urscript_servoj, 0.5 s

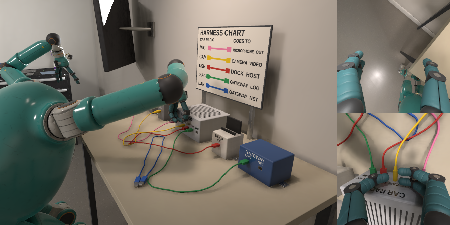R joints 134 77 -87 95 -77 107 146, 523 -305 61, -11 -23 -97, 16 96 -24, 17, tips 0 -18 129, 12 16 130, -12 17 130. L joints 141 125 -65 126 -67 111 -35, 340 419 165, 24 9 -97, 33 -94 0, 126, tips 0 75 145, 12 -74 147, -12 -74 147. Torso joints 305. Base. Camera -184 -991 432, 65 69 -31, 73 -68 0
servoj([2.3439, 1.3481, -1.5168, 1.6518, -1.3376, 1.8706, 2.5405]) # right
rq_move(221) # right
set_thumb([0.000, -0.018, 0.129]) # right
set_index([0.012, 0.016, 0.130]) # right
set_middle([-0.012, 0.017, 0.130]) # right
servoj([2.4540, 2.1849, -1.1402, 2.1954, -1.1617, 1.9345, -0.6125]) # left
rq_move(0) # left
set_thumb([0.000, 0.075, 0.145]) # left
set_index([0.012, -0.074, 0.147]) # left
set_middle([-0.012, -0.074, 0.147]) # left
set_torso([0.305])
set_base([0.000, 0.000, 0.0000])

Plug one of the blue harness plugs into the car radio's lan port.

servoj([2.4780, 1.4425, -1.5410, 1.8535, -1.2854, 1.8754, 2.3273]) # right
rq_move(76) # right
set_thumb([0.000, -0.056, 0.145]) # right
set_index([0.012, 0.055, 0.146]) # right
set_middle([-0.012, 0.053, 0.146]) # right
servoj([2.4527, 2.1862, -1.1428, 2.1974, -1.1628, 1.9315, -0.6129]) # left
set_torso([0.306])
set_base([0.000, 0.000, -0.0002])
